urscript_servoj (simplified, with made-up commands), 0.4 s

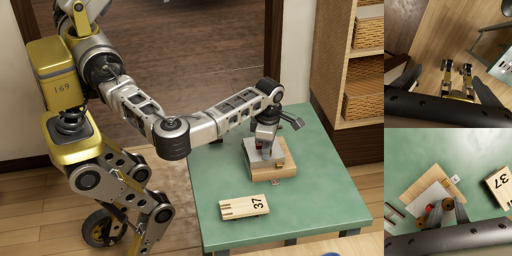R joints 99 84 -99 96 -89 90 -124, 386 -475 906, 0 0 -100, -69 -73 0, 25. L joints 144 43 -112 105 -49 98 -123, 360 183 1136, 0 0 -100, 0 -100 0, 110. Torso joints 358. Camera -181 -1343 1873, 29 71 -64, 90 -43 -7
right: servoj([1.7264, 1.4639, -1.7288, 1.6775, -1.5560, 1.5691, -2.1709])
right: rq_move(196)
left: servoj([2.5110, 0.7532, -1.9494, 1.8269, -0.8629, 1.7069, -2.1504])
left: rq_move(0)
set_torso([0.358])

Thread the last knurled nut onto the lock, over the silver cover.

right: servoj([1.6789, 1.4657, -1.6801, 1.6773, -1.5602, 1.5701, -1.2914])
right: rq_move(254)
left: servoj([2.5106, 0.7523, -1.9493, 1.8256, -0.8628, 1.7072, -2.1507])
